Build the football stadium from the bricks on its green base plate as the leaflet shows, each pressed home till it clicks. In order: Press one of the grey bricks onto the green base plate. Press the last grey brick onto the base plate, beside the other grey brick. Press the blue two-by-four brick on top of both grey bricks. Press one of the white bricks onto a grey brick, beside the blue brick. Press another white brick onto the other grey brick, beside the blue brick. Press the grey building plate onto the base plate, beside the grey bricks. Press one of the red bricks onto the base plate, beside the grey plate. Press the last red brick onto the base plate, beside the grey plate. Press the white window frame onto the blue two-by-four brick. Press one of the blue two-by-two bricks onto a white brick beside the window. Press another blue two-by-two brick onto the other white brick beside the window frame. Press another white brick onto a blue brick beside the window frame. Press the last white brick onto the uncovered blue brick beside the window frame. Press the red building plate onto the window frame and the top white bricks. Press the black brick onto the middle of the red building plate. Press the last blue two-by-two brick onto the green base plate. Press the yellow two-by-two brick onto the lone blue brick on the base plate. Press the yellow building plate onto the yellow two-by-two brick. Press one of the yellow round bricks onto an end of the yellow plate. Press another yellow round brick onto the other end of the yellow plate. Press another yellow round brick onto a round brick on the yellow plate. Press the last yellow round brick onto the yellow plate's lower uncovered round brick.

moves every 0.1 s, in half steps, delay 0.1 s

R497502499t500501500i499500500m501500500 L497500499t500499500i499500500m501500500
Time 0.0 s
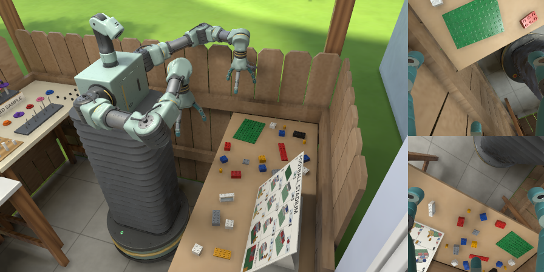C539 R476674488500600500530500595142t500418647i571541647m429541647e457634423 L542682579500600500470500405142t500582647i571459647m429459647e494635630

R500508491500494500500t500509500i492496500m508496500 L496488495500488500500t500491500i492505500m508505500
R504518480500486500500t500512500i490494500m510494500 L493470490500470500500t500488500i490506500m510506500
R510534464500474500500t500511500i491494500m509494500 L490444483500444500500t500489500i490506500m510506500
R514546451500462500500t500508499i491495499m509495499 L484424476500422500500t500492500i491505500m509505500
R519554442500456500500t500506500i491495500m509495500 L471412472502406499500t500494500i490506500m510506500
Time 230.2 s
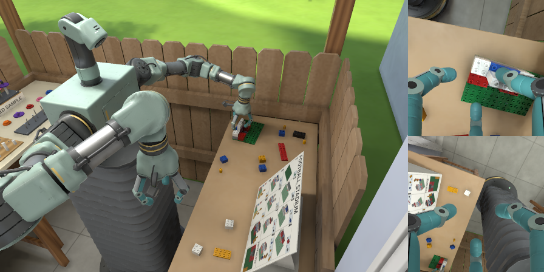C539 R475632359500600500411499546060t500462646i533519647m467519646e420589317 L538725545487599506469490595060t500538646i533481647m467481646e482652571

L476516454487600500500
L476516454487602502500
L476516454489602501500
L475516452489602501500
L475516452488600499500
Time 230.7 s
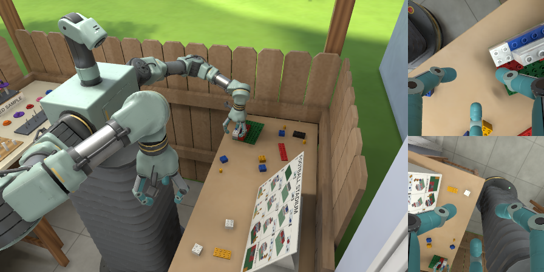C539 R474632359500600500411500546060t500462646i533519647m467519646e420589317 L533728535491599505544499590060t500538646i533481647m467481646e482652571

L476516454489600501500
L476516454489602501500
L476516454491602500500
L476516454490602498500
L476514454492602497500
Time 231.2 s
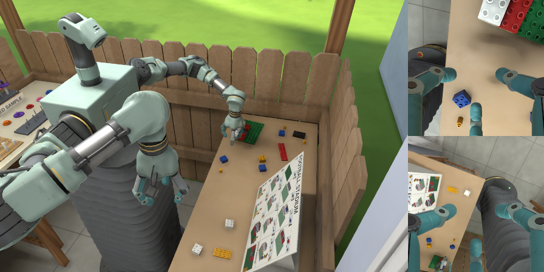C539 R474632359500600500411499546060t500462646i533519647m467519646e420589317 L528731525494600503594505535060t500538646i533481647m467481646e483653570

L476516454492602497500
L476516454495602498500
L476516454495602498500
L476516454496602497500
L474516455496602495500
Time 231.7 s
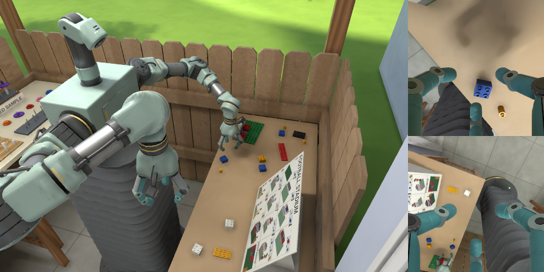C539 R474632359500600500411500546060t500462646i533519647m467519646e420589317 L524734515497600502591503459060t500538646i533481647m467481646e486654567

L476516454496596495500
L477514458496572497500
L479514461497544499500
L485510474500520500500
hold
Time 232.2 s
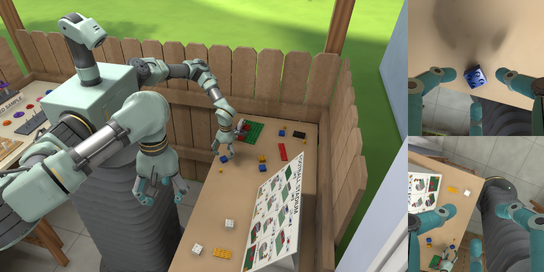C539 R474632359500600500411499546060t500462646i533519647m467519646e420589317 L519737505500600500550500413060t500538646i533481647m467481646e488656564

hold
hold
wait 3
L499502503
hold
hold
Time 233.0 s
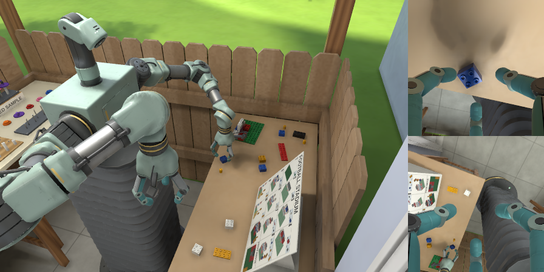C539 R474632359500600500411500546060t500462646i533519647m467519646e420589317 L518738504500600500547500412060t500538646i533481647m467481646e489656563

hold
L497522499t500496500i496502500m503502500
L497540499499500498500t500495500i496503500m504502500
L497550499
L497542499i497502499m503502499
L497528499t500492498i489506497m511506497
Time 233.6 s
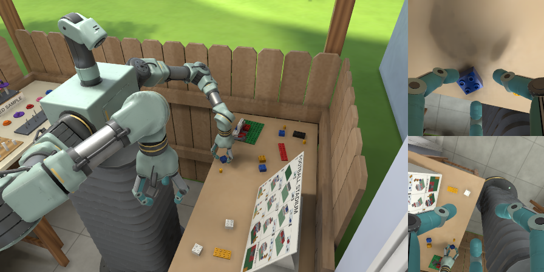C539 R474632359500600500411500546060t500462646i533519647m467519646e420589317 L518743504500600500547500412052t500534646i529483647m470483646e489659562

L498518501t500498500i497502500m502501500
Lt500501500i502499501m498499501
Lt500504501
hold
hold
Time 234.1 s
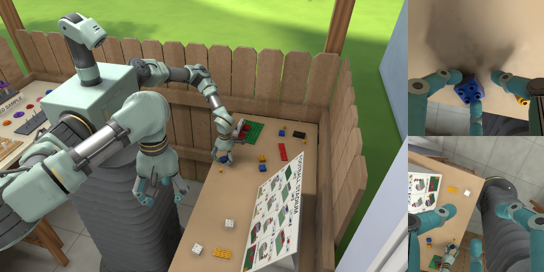C539 R474632359500600500411499546060t500462646i533519647m467519646e420589317 L518747504500600500547500412047t500532646i527485646m472484646e488661561

hold
Lt500492500i493504500m506504500
L497500499498500501500t500489500i490506500m510505500
Lt500488500i489506500m510505500
Lt500495500i495502500m505503500
Lt500501500i497500499m501500500
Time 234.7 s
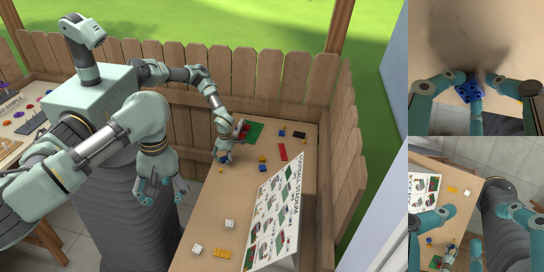C539 R474632359500600500411499546060t500462646i533519647m467519646e420589317 L518747504500600499547499412032t500521646i522489648m477488647e488661561

Lt500498498i492503496m507503497
Lt500491496i485507493m514507494
Lt500485493i479511488m521511489
L498502501i479510489m522510489
L498500501t500492496
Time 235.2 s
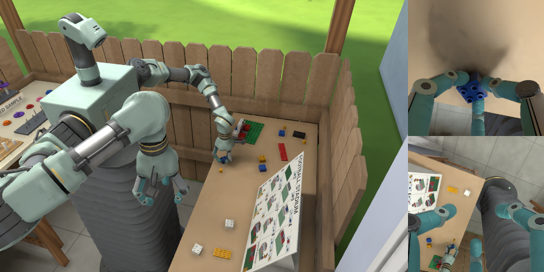C539 R474632359500600500411499546060t500462646i533519647m467519646e420589317 L518747504500600499547499412024t500515643i520492645m478491646e488661561

L498486501
L499468503i479507490m521508490
L504450513500502500500
L511440532502510499500
L525434570503538501500
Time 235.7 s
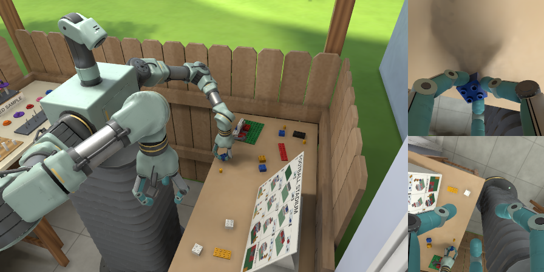C539 R474632359500600500411499546060t500462646i533519647m467519646e420589317 L519741505500600499547499412024t500515643i520493645m478491646e488658563

L539432605504566500500
L549438634504586500500
L553444643504592500500
L552450646504594500500
L551456640505592502500
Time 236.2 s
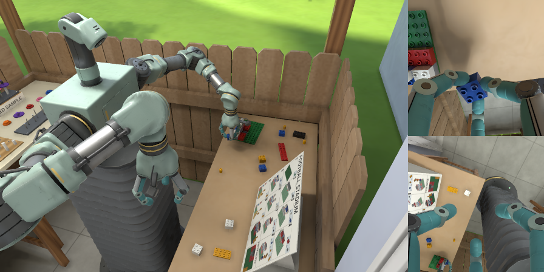C539 R474632359500600500411500546060t500462646i533519647m467519646e420589317 L528727529501600502497502400024t500515643i520493645m478491646e483644573

L538476608504568500500
L527496569504542500500
L511508532t500493497i478506490m522507490
hold
hold
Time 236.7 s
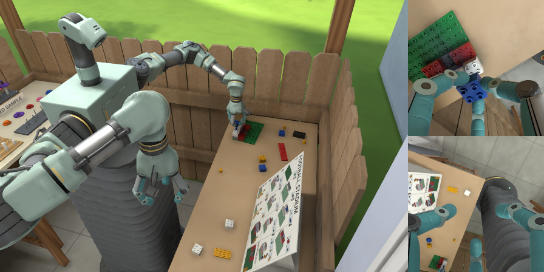C539 R475632359500600500411500546060t500462646i533519647m467519646e420589317 L535724548501600504459505409024t500515643i520492646m478491646e478638578

hold
hold
L497502499
L499506498
L500512496502498499500
L499522494
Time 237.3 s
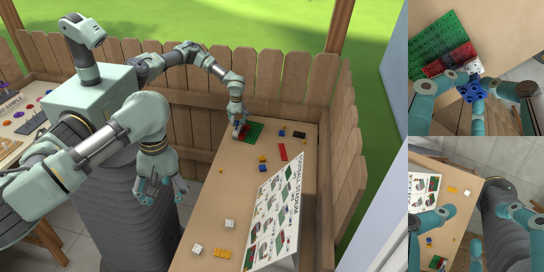C539 R474632359500600500411500546060t500462646i533519647m467519646e420589317 L535724548501600505459505409024t500515643i520492646m478491646e478638578

L497532495
L497540499
L498544501m522506490
L498540501
L497532499i477506489
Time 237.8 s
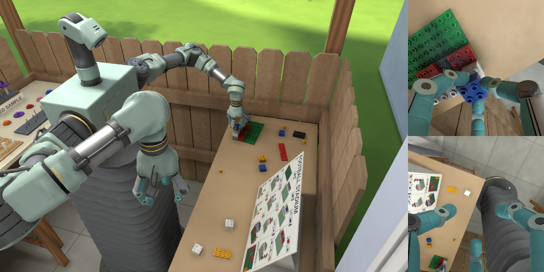C539 R475632359500600500411499546060t500462646i533519647m467519646e420589317 L536731548502600506460506409024t500515643i520492646m478491646e480641576

L498520501
hold
L500506500
hold
L503502501i477505489
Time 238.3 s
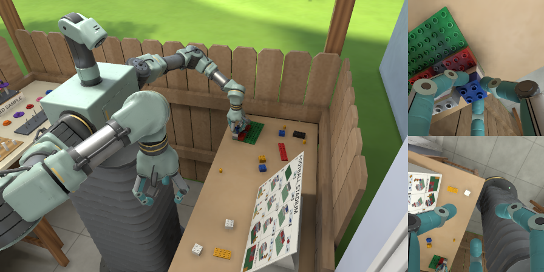C539 R474632359500600500411499546060t500462646i533519647m467519646e420589317 L535735548502600505460506409024t500515643i520492646m478491646e481643575

L501502502
L500502504
L497502504500500500500i477506489
L495502503
L493502499
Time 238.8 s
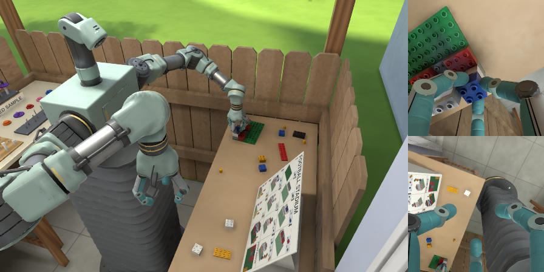C539 R475632359500600500411499546060t500462646i533519647m467519646e420589317 L536735548502600505460506409024t500514643i520492646m478491646e481643575

L494502496m523506489
L496502495t500494497
Lm523506490
L499502498
L500504500
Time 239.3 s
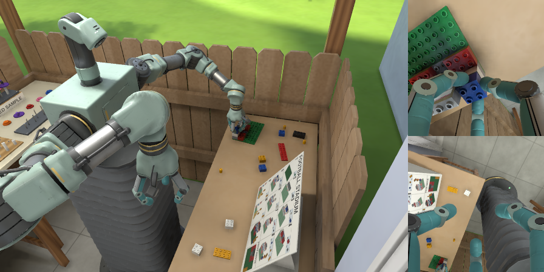C539 R474632359500600500411500546060t500462646i533519647m467519646e420589317 L535735548501600506460506409024t500514643i520492646m478491646e481643575

hold
L500506500
hold
Lm523505490
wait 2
L499508498i477505489
L499514498
L498518501
L498518501
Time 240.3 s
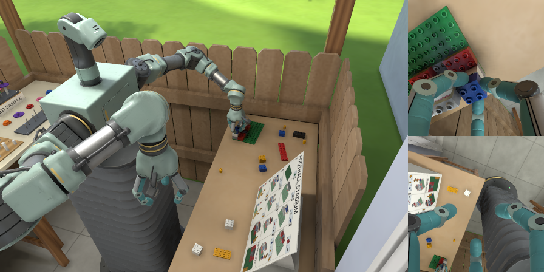C539 R474632359500600500411500546060t500462646i533519647m467519646e420589317 L536736548501600506460506409024t500514643i519491646m478490646e481643575

L498516501m524505489
L498516501t500495498
L498518501
L498520501
L498520501
Lt500493497i481509491m521509491
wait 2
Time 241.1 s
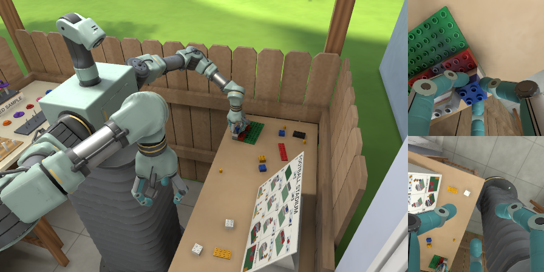C539 R474632359500600500411500546060t500462646i533519647m467519646e421589317 L536737548502600506460506409023t500514643i519492645m477491645e481644574

L498506501t500497498i490504496m511504496
L498508501t500499500i499500500m501500500
L498510501t500502500i501499500m499499500
Lt500503500i502498500m498498500
Lt500504500i503498500m498498500
Lt500511501i507494500m494494500
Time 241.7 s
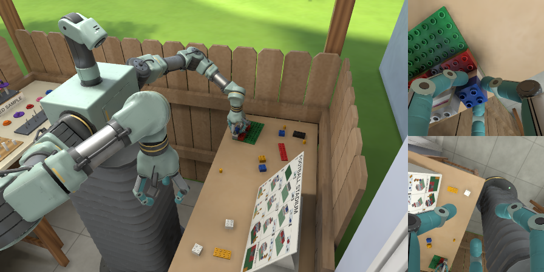C539 R475632359499600500411499546060t500462646i533519647m467519646e421589317 L536738548501600506460506409029t500517643i521491645m475490646e481644574

Lt500518503i511492501m489490501
L497498499t500516503i510492501m492492501
L497486499t500511502m497496501
L497470499
L498444501
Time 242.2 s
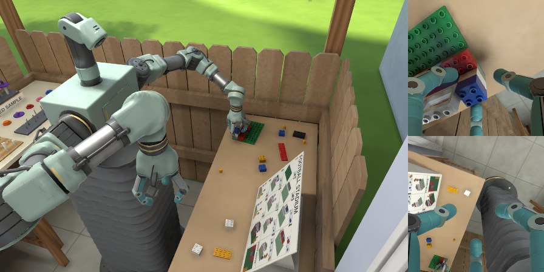C539 R474632359500600500411500546060t500462646i533519647m467519646e420589317 L536737548501600506460506409059t500536646i532482646m466481647e481644574

L500428496t500501500
L505428487t500501500
L512446465500496500500
L527476432498488501500i500499500
L543504400498478501500
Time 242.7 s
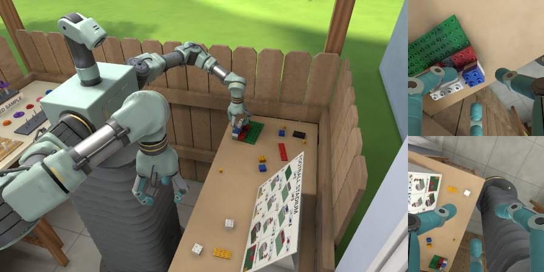C539 R474632360500600500411500546060t500462646i533519647m467519646e420589317 L537723545502600506461506408060t500538646i533482646m467481647e480639576

L553524379496470502500
L553534375496468500500
L553536375496466500500
L551536376497468499500
L551536376497466499500
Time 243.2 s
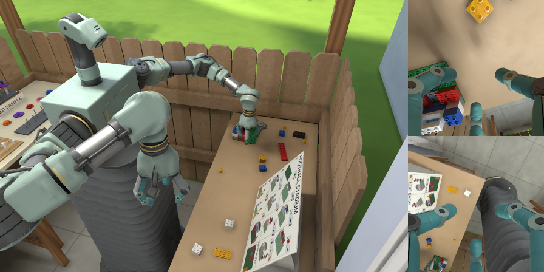C539 R475632359499600500411499546060t500462646i533519647m467519646e420589317 L549729520500600503482503402060t500538646i533481646m467481647e494648562

L551536376497468499500
L551538376496468500500
L549536381496470500500
L538530404497478499500
L525520432499486498500
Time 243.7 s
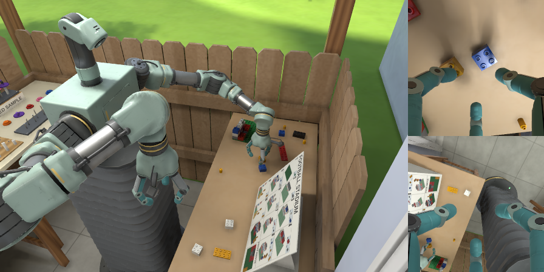C539 R475632359500600500411500546060t500462646i533519647m467519646e420589317 L560736493498600500506500400060t500538646i533481646m467481647e507657538

L512510465
hold
hold
hold
hold
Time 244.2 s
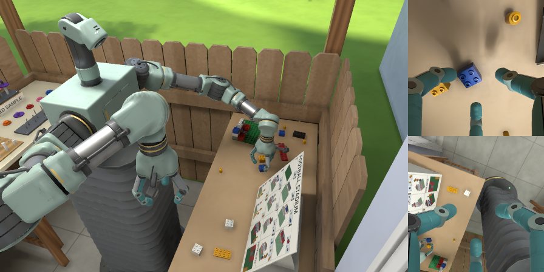C539 R474632359500600500411500546060t500462646i533519647m467519646e420589317 L563738486499600500510500401060t500538646i533481646m467481647e510659528

L501522502t500496500i497502500m504502500
L501542502499500498500i496502500m505502500
L498550501t500499500i499501500m501501499
L496542502t500496499i494503499m506504498
L498526501t500499500i499501500m501501500
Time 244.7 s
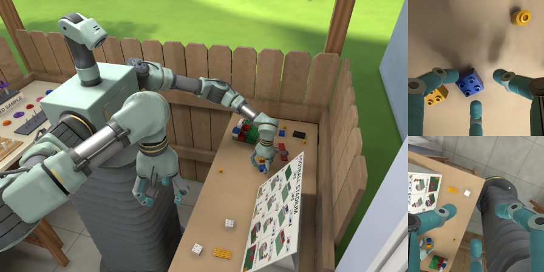C539 R475632359500600500411499546060t500462646i533519647m467519646e420589317 L563744486500600500510500400053t500535646i530483646m470483646e509662526

L498518501t500495499i493504498m508504498
Lt500501501i501500501m499499501
Lt500501501
hold
hold
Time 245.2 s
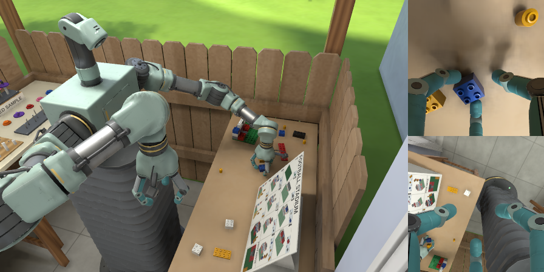C539 R474632359500600500411500546060t500462646i533519647m467519646e420589317 L563747486500600499510500401049t500533647i528484647m472484646e509664525

L496500502502498499500t500492500i492504500m507504500
L496498502t500488500i489506500m510506500
Lt500487500i489506500m510506500
Lt500497499i496502499m503502499
Lt500496497i491504495m509504495
Lt500492495i484508491m516508491
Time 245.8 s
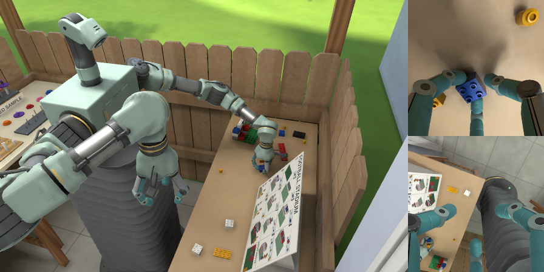C539 R474632359500600500411499546060t500462646i533519647m467519646e420589317 L563747486500600500511500401031t500521647i522489648m477489648e509664525

Lt500489494i480510489m520509489
Lt500492496m519507491
L496498502t500494497
L496486502i481506491
L496468502
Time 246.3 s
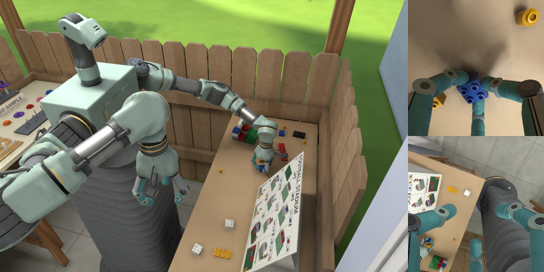C539 R474632359500600500411499546060t500462646i533519647m467519646e420589317 L563747486500600500511500401025t500516643i521492645m479492645e509664525

L498446501500498500500
L496432506500490500500
L494420525500464500500
L488418550498436501500
L485430576498414501500
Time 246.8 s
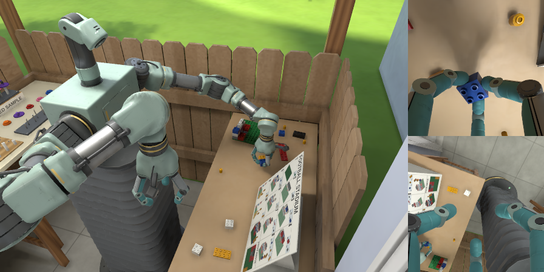C539 R474632359500600500411499546060t500462646i533519647m467519646e420589317 L563736488500600500517500401025t500516643i521492645m479492645e510658531

L480450596499408503500
L477472609499406503500
L477484613499406503500
L477490613498406501500
L477492613499408503500i480506491
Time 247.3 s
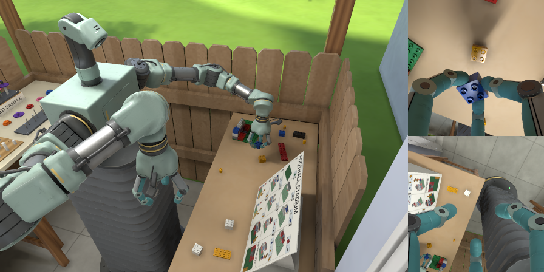C539 R474632359500600500411500546060t500462646i533519647m467519646e420589317 L559724507500600499575500434025t500516643i521492645m479492645e503653548

L477494613499408503500m519506492e453498560
L479494614499406503500
L478494615499406503500
L478494615502406504500i480505490
L477494613502408504500
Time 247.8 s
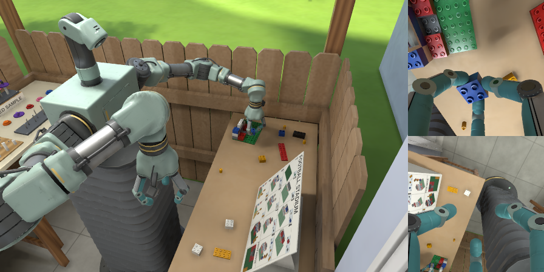C539 R474632359500600500411499546060t500462646i533519647m467519646e420589317 L555723532499600498600501498025t500516643i521492645m479492645e492652563

L477494613502408504500m520505491
L477494613499408503500t500495498
L477494613499406503500
L477498613501406502500
L477502609502412504500
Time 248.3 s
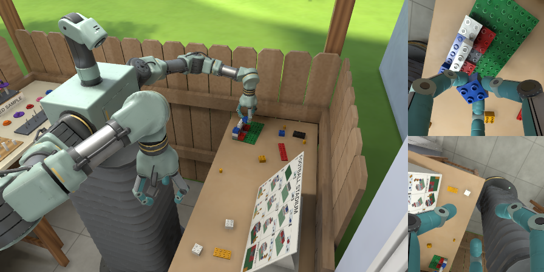C539 R475632359500600500411500546060t500462646i533519647m467519646e420589317 L550721557498600496578504563025t500517643i520492645m478492645e483648572

L481512585502434504500
L487518557501460502500
L492518526
hold
hold
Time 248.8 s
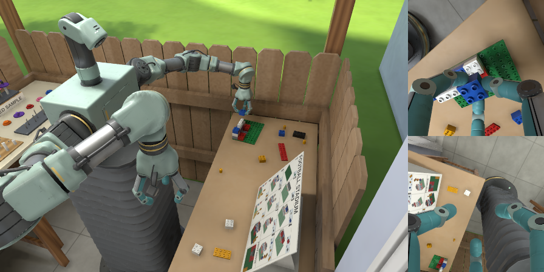C539 R475632360500600500411500546060t500462646i533519647m467519646e420589317 L547724574498600496542504591025t500517643i520492645m479492645e480648574

hold
hold
Li480505491
hold
hold
L496498497
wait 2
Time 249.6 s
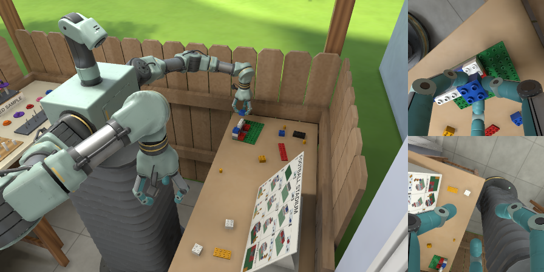C539 R475632360500600500411500546060t500462646i533519647m467519646e420589317 L547724574498600496542504591025t500517643i520492645m478492645e480648574

L496500497m521504491
hold
Li480504491
L498504496498500501500
L497510495495500503500
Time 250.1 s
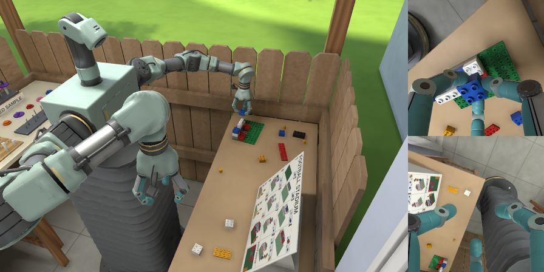C539 R475632360500600500411500546060t500462646i533519647m467519646e420589317 L547724574498600496542504591025t500516643i520492645m479492645e479647574

L497522495493500503500
L498534496
L496542497
L496546497
L495540498
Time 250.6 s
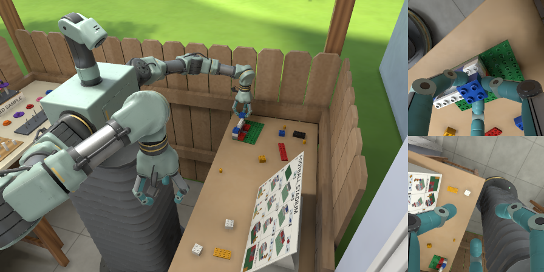C539 R475632360500600500411500546060t500462646i533519647m467519646e420589317 L547729573496600493542508590025t500516643i520492645m479492645e481651572

L496532497500500500500
L496520497
L497512499
hold
L495502498
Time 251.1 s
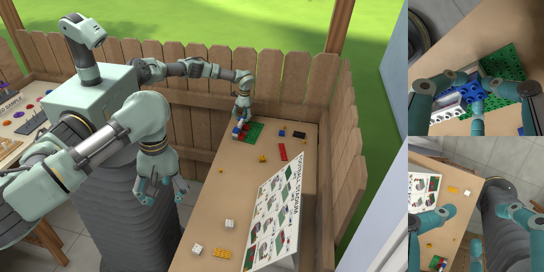C539 R475632360500600500411500546060t500462646i533519647m467519646e420589317 L547735573496600493542508590025t500516643i520492645m479492645e482654570

L494500496
L493500495
Lm521504490
L500502496
hold
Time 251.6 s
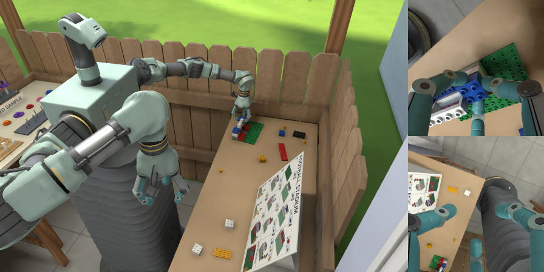C539 R475632360500600500411500546060t500462646i533519647m467519646e420589317 L546735573496600493542508590025t500516643i520492645m479492645e482654570

L504502498t500496498
L500500500i479504490
L499500503
L495500503
hold
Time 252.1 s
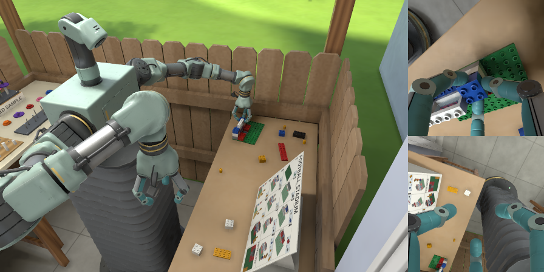C539 R475632359500600500411500546060t500462646i533519647m467519646e420589317 L547736573496600493542508590025t500516643i520492645m479491645e483655569

L495502498
L496504497
hold
hold
hold
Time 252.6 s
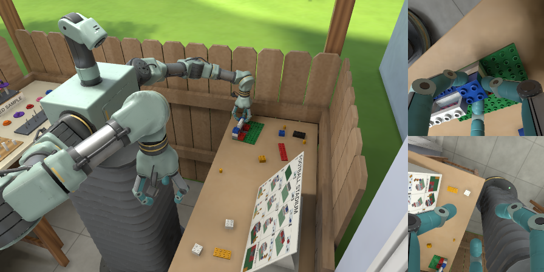C539 R474632359500600500411500546060t500462646i533519647m467519646e420589317 L547736573496600493542508590025t500516643i520492645m479491645e482655570

L496506497
L496514497
L496518497
L496520497m521504491
L496518497
L496518497i479503491
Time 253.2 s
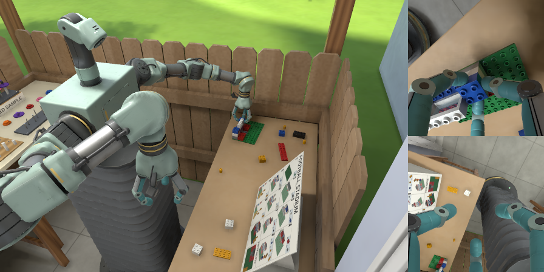C539 R474632359500600500411500546060t500462646i533519647m467519646e420589317 L547737573496600493542508591025t500516643i520492645m479491644e483655569

L496518497
L496520497
L496522497t500497499
hold
Lt500495498i482507492m518507493
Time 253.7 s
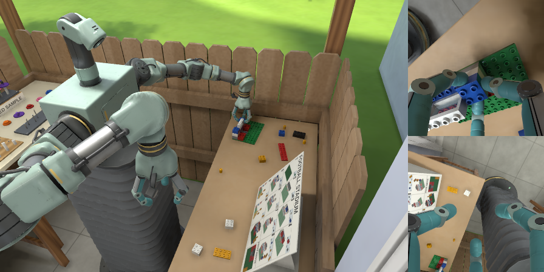C539 R474632359500600500411500546060t500462646i533519647m467519646e421589317 L547737573497600493542508591025t500516643i521491644m479491644e483656569

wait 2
L498508501t500497499i490503497m509503497
L497510499t500499500i499500500m501500500
L496512497t500501500i501499500m499499500
L495512498t500503500i502498500m498498500
Lt500504500i502498500m497498500
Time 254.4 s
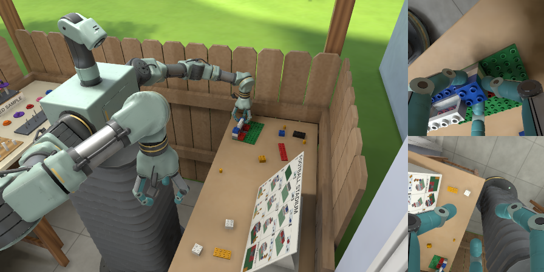C539 R475632359500600500411499546060t500462646i533519647m467519646e421589317 L547738573496600493542508590028t500517643i523492645m477492644e483656568

Lt500512502i507494501m493494501
Lt500516502i509492501m489491501
L497496499t500514503m492492502
L499486498t500509502i505495501m496495501
L499468498i502497501
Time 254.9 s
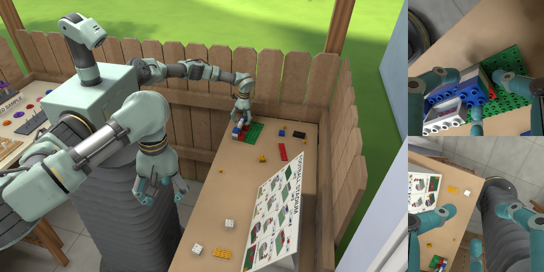C539 R474632359500600500411500546060t500462646i533519647m467519646e420589317 L546738573496600493542508590055t500534646i531484646m467483646e483656569

L499442498
L496424497t500501500
L493424481500504500500t500501500
L488438457500510500500
L480464412499534498500
